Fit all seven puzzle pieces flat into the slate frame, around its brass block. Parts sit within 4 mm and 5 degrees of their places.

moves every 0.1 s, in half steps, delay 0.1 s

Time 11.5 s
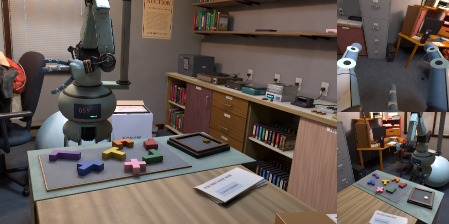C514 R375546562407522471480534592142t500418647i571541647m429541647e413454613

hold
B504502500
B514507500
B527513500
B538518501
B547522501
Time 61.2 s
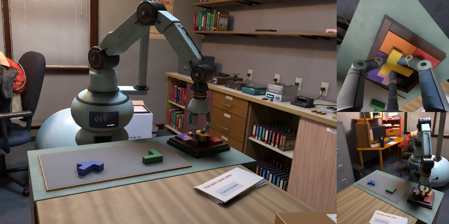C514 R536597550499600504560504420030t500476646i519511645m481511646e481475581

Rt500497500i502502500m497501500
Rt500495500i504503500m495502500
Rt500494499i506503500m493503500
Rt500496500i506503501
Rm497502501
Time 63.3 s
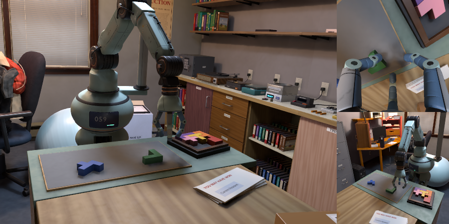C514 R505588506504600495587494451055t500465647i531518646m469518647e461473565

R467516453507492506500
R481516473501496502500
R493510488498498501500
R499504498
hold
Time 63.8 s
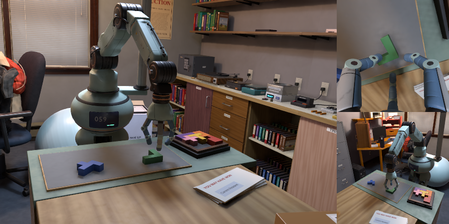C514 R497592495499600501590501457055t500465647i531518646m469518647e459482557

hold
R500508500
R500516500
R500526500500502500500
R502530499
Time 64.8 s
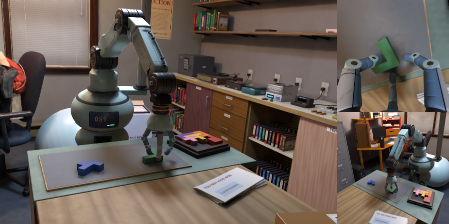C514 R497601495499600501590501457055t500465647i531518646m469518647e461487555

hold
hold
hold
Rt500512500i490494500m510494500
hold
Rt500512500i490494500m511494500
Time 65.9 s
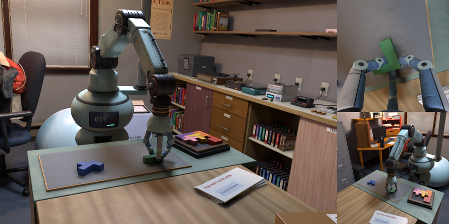C514 R497602495499600501590501457029t500478646i520512646m480511646e461488554

R500492500i492495497
R500478500m507497497
R501462504500504500500
R507446508500512500500
R524442518500528500500i493495497
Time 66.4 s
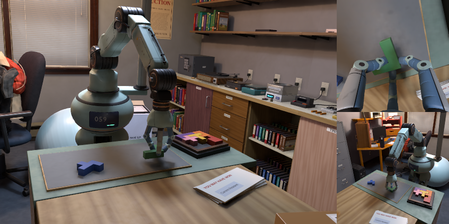C514 R497596495499600501589501454027t500479646i519512646m482510645e460485556

R548452535502552499500
R562472545500566500500
R567488547500572500500
R566498548500576500500
R563500546502576499500
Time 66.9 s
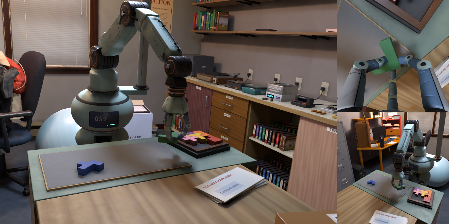C514 R512587506499600500552501415027t500479646i519511646m482510645e465479563

R566500548502576499500
R568502549500576500500
R568504549500568500500
R562506545500552500500
R545510534502534499500
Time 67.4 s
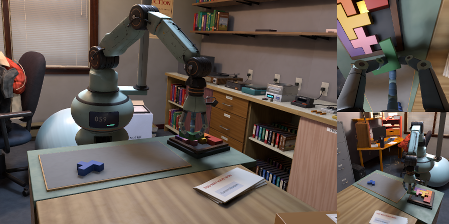C514 R530588519498600501488500401027t500479646i519511646m482510645e474481569

R526516518
R512516508499504498500
hold
hold
hold
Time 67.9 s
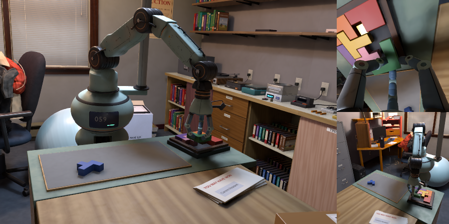C514 R535591523499600501477500403027t500479646i519511646m482510645e478484571

hold
R500502500
R500506500502498499500
R500510500504498499500
R499510498506500498500
R499510498
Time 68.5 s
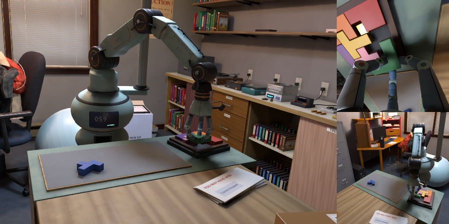C514 R535593523500600503478503403027t500479646i519511646m482510645e478484570

R500510500
R501510502t500506498i494494497m506498498
R501510502
R500512500
R500512500
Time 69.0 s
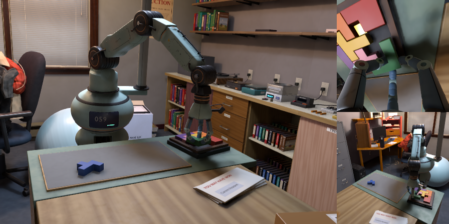C514 R535595523500600504478504403027t500479646i520511646m482511645e479486569

R500510500
R500510500
R500510500
R500510500
R500510500t500505498i494495498m504498499
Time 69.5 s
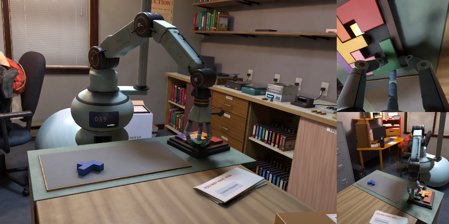C514 R535598523500600504478504403027t500479646i520511646m482511645e479488568

R499510498t500504498i496496498m503499499
R499506498i495496498
R500502500m503499499
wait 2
Rt500502499i498498499m502499499
Rt500499500i500499500m501500500
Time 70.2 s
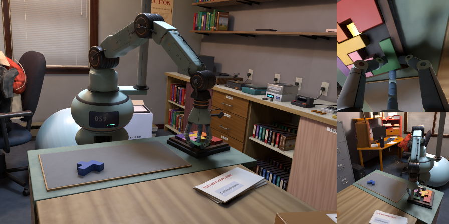C514 R535600523500600504478504403027t500479646i520511646m481511646e480489568

Rt500498500i502501500m498501500
Rt500497500i503502500m497502500
Rm497502500
Rt500498500
hold
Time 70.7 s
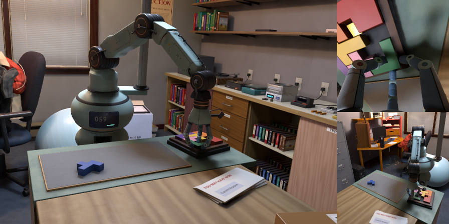C514 R535600523500600504478504403033t500476646i522513646m479512646e480489568

hold
R500492500
R500478500
R490460495499498498500t500499500
R473448485497496497500m499501500
R449450473490496491500t500498500
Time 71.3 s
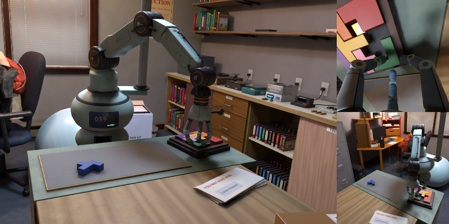C514 R534595522501600503478504402036t500474646i523513646m478513646e478486569

R425466460482496486500
R410478451474492482500
R408484450469492482500
R408488450468492484500i501501500
R408492450469490491500
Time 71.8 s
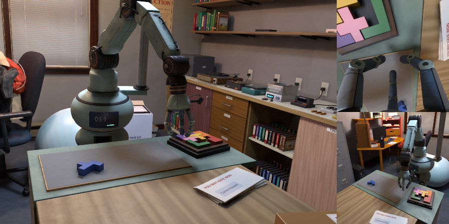C514 R514586511515598485483487402038t500473646i523513646m477513646e462468570

R410494449476490499500
R411496448483492506500
R410498445489492511500
R411500447492490512500
R411502447496490512500
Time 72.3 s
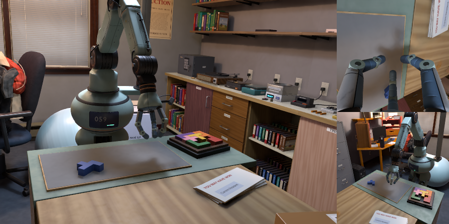C514 R490585496518593468492469405039t500473646i524514646m477513646e449463568

R411504447504492516500
R410506445514492518500
R411510442524492518500
R411512442531492518500
R411512442534490515500
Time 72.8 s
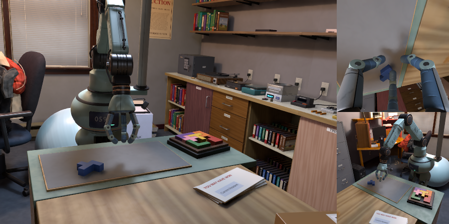C514 R465586481508597477505477403039t500473646i524514646m477513646e440469559

R418512448528492513500
R425514456520494507500
R442516467512496504500
R464518478
R482514488
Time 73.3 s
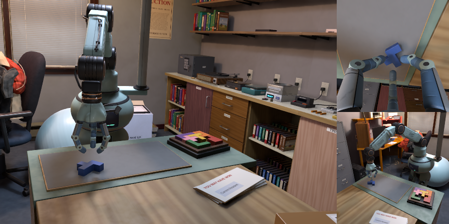C514 R443590469500600501513501401039t500473646i524514646m477513646e433487545

hold
hold
R500500500
hold
R500504500t500489500i509505500m490506500
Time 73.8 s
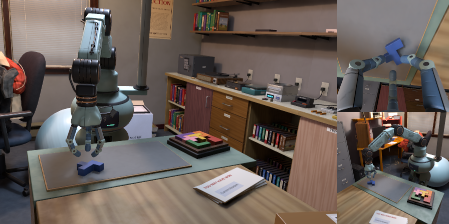C514 R441592467499600501513501401039t500473646i524514646m477513646e432489544

R502512499
R502522499
R502530499
R500532500
R500530500
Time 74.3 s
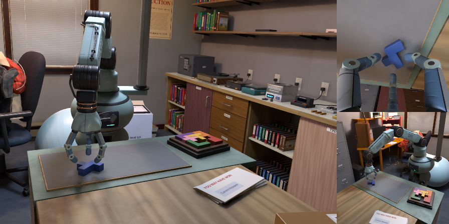C514 R441597467499600501513501401060t500462646i533519646m467519646e432492543

R500526500
R500520500
R500512500
hold
hold
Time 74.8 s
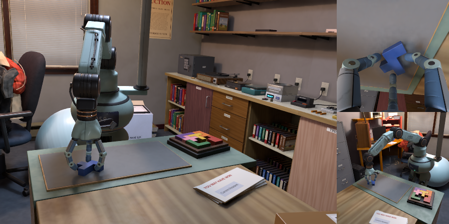C514 R441602467499600501513501401060t500462646i533519646m467519646e432495541

hold
Rt500511500i490494500m509494500
hold
Rt500511500i490494500m509494500
Rt500507500i497498500m506497500
Rt500503499i496498499m504498499
Rt500503500i496498500m503499500
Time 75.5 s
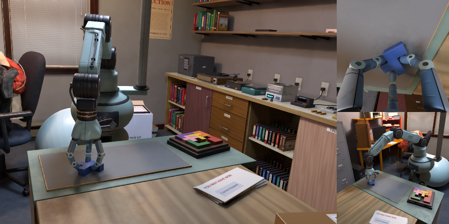C514 R441602467499600501513501401037t500474646i523513646m476513646e432495541

Rt500503500m503498500
Ri501501501
Rt500501500i498499499m501500500
Rt500503499i493496497m505498498
Rt500505498i491494496m507496497
Ri492495497
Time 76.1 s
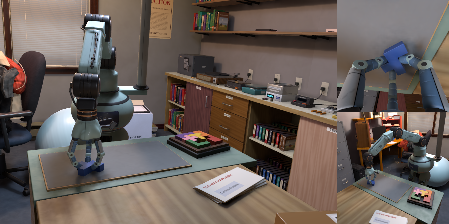C514 R441602467499600501513501401032t500477646i521512646m479512646e432495541

R500490500t500506498i491495497m508497497
R500476500
R504456505500502500500
R515436511
R535438525500504500500t500504498
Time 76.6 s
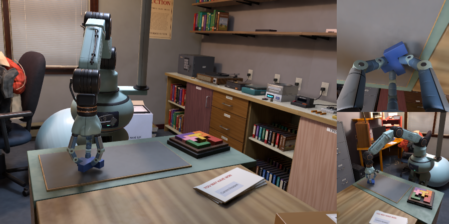C514 R442597467499600501513501401029t500479646i520512647m480510646e432492543

R562458545500508500500
R584478556502510499500
R590492560502512499500
R590500562500512500500
R588500560500514500500
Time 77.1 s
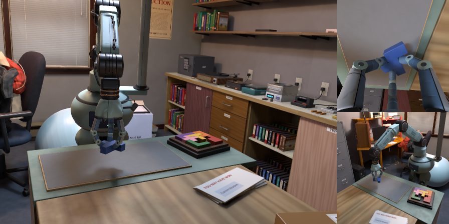C514 R459587479499600501505501400029t500479646i520512647m480510646e440479551

R588500560502514499500
R588500560502516499500
R590500560502516499500
R590500560501516497500
R588500560499516498500
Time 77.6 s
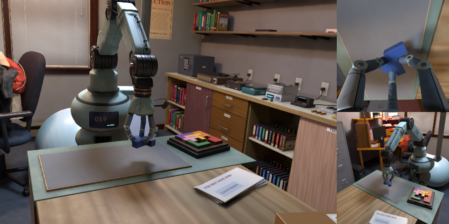C514 R483587496499600501491501400029t500479646i520512647m480510646e452474559

R588500560500516500500
R588500560502516499500
R590500562502514499500
R588500560500514500500
R585500559499514498500
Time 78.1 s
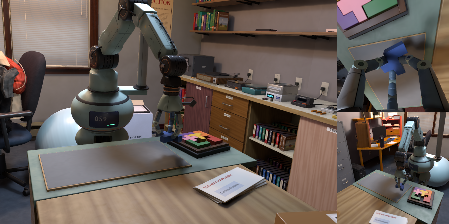C514 R508587513499600501476500403029t500479646i520512647m480510646e464473567

R588500560501512497500
R587500559502510499500
R584502556502510499500
R575504550500508500500i491495496m508499498
R556510539499506498500
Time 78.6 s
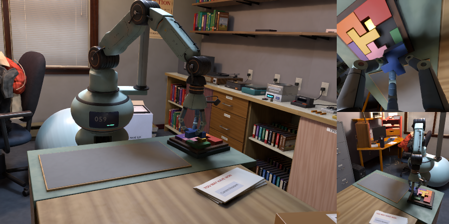C514 R531588529499600501465500406029t500479646i520512647m480510646e476476574

R533516524
R514516509502500499500
R505508502
hold
hold
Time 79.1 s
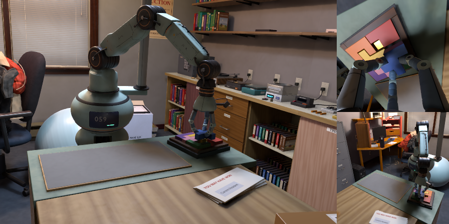C514 R540591535499600501463501407029t500479646i521512647m480511646e481480576

hold
R500502500
R500506500497498499500
R500508500496498500500
R501508502496496500500
R499510503496496500500
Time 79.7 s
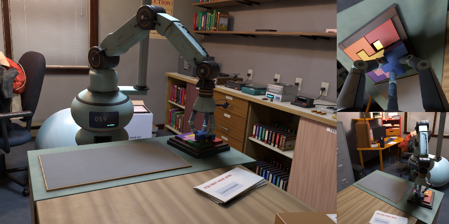C514 R540592535499600499464499407029t500479646i521512647m480511646e481480577

R498510501
R500508500
R500510500
R500510500
R500508500
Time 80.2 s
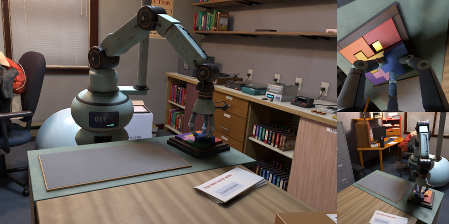C514 R540595535499600497465497406029t500479646i521512647m480511646e482481577

R500508500
R500508500
R500506500t500504499i490495496m508498497
hold
hold
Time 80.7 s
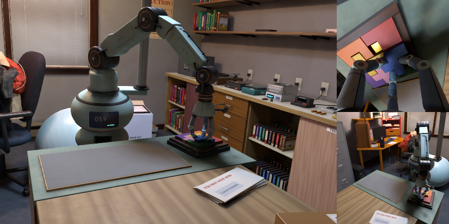C514 R540597535500600497465497406029t500479646i521512647m480511646e482482576

Rt500503499i492497497m506499498
Rt500501499i497499499m502500499
Rt500499500i501500500m499501500
Rt500496500i503501500m497502500
Rt500495500i504502500m496503500
